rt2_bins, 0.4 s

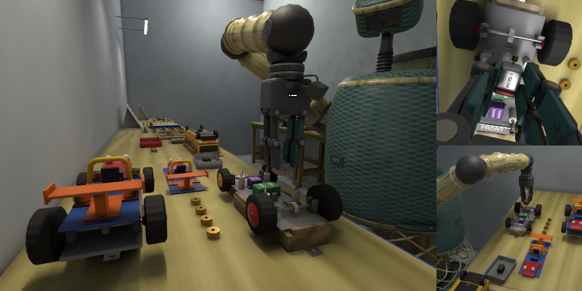R 541 263 141, 1 0 -100, 100 2 1, 27. Camera 758 681 246, -21 -96 -18, -98 21 0

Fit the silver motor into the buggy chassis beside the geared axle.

0 126 127 101 128 128 143 215
